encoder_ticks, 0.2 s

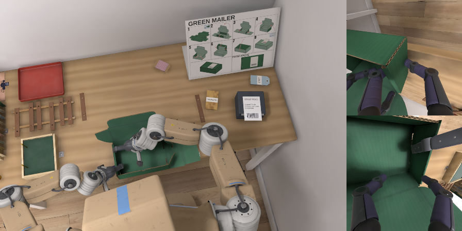R joints 66 4 -82 80 -62 -24 63, 389 50 73, 14 42 -90, -2 91 42, 80, tips 0 -49 146, 0 48 147. L joints 49 36 -85 118 -48 -50 55, 332 109 32, 37 -34 -87, -1 93 -37, 6, tips 0 8 145, 0 -15 145. Torso joints 556. Base. Camera 9 -77 1438, 34 -7 -94, -18 -98 0
2794,2094,1114,2956,1340,1775,2760,80,0,-49,146,0,48,147,2606,2462,1084,3386,1507,1475,2674,6,0,8,145,0,-15,145,556,0,0,2048

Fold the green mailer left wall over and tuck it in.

2781,2094,1105,2941,1363,1773,2736,80,0,-48,146,0,48,147,2606,2463,1084,3387,1508,1476,2673,0,0,0,141,0,-4,141,556,0,0,2048
